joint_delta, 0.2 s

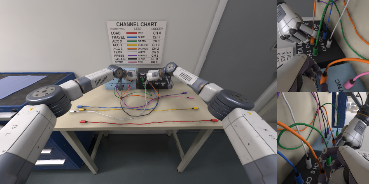R joints 89 21 -81 47 118 -46 -103, 809 -89 95, 75 12 -65, -15 99 0, 0, tips 18 35 105, 27 56 108, 7 45 63, -10 43 56, -22 42 51. L joints 93 19 -90 55 88 -32 -60, 823 58 98, 77 13 -62, -17 99 0, 3, tips 19 -33 106, 18 -58 107, 7 -45 63, -10 -43 56, -22 -42 51. Torso joints 552. Base. Head 0 34. Camera 137 -1 433, 83 0 -55, 0 -100 0

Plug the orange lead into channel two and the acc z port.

R499490503484503495490500t500512493i493490493m500499501r500500500l501499501 L496499507494513494481505t501505501i500496500m500500501r500500500l500500500 B500500500 E501501
